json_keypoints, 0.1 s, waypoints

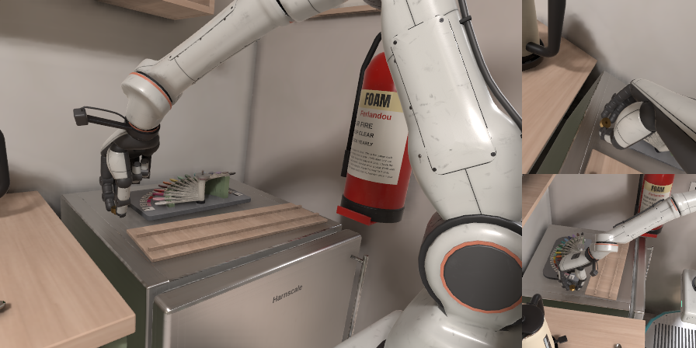R 686 207 45, 0 0 -100, 100 -4 0, 19, tips 21 44 176, 33 85 178, 8 85 178, -14 60 80, -31 59 72. Base. Camera -49 430 321, 74 -63 -24, -62 -78 11
{"arm": {"points": [686.2, 207.1, 164.7, 666.6, 208.1, 44.7, 705.8, 206.4, 44.7], "thumb": [21.1, 44.4, 176.3], "index": [33.5, 84.9, 178.5], "middle": [8.3, 84.9, 177.6], "ring": [-14.0, 60.0, 79.6], "little": [-31.2, 59.4, 72.3]}, "base": [0.0, 0.0, 0.000]}

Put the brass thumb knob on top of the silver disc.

{"arm": {"points": [692.7, 144.7, 196.8, 680.4, 144.0, 76.8, 705.0, 145.4, 76.8], "thumb": [22.2, 53.2, 174.3], "index": [32.5, 79.9, 177.0], "middle": [8.2, 81.3, 176.3], "ring": [-14.2, 60.4, 79.1], "little": [-30.2, 58.4, 72.8]}, "base": [0.4, -0.4, -0.001]}
